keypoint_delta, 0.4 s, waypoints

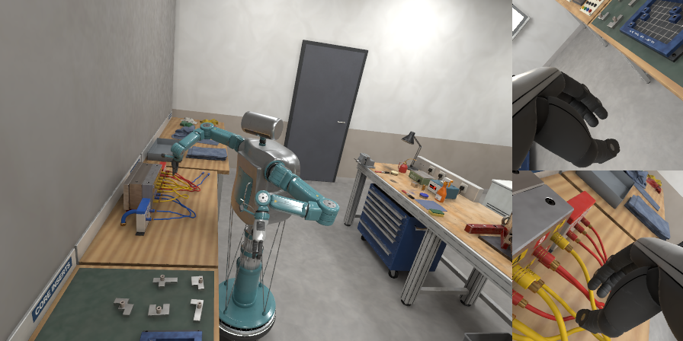R -438 791 1825, -7 100 -1, -13 1 99, 28, tips 15 26 124, 21 68 125, 4 69 126. L 99 752 1015, 0 100 0, -9 0 100, 28, tips 15 -25 124, 21 -69 125, 4 -69 125. Base. Camera 989, 5 36 93, 99 -14 0

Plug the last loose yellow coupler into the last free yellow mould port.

R450524490501499488503502498t500500500i500501500m500500500 L500500500 B500500500
